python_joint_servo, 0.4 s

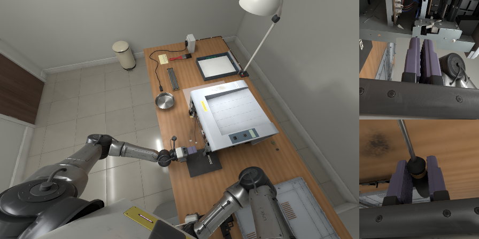R joints 48 8 -147 135 25 -103 25, 51 -139 88, 17 -20 -96, 80 60 1, 23. L joints 21 35 -84 104 -95 -30 36, 358 -3 132, 63 -78 -1, 0 -1 100, 4. Torso joints 460. Base. Head 24 66. Camera 214 24 826, 37 17 -91, 41 -91 0
right.servo_j([0.841, 0.140, -2.561, 2.348, 0.436, -1.802, 0.430])
right.gripper.move(0.023)
left.servo_j([0.373, 0.607, -1.459, 1.807, -1.667, -0.518, 0.621])
left.gripper.move(0.004)
torso.move(0.460)
base.move(0.000, 0.000, 0.000)
head.move(0.419, 1.152)

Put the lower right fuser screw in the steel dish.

right.servo_j([0.841, 0.141, -2.562, 2.346, 0.437, -1.801, 0.430])
right.gripper.move(0.018)
left.servo_j([0.374, 0.766, -1.370, 1.912, -1.168, -0.514, 0.240])
left.gripper.move(0.005)
torso.move(0.461)
head.move(0.418, 1.151)
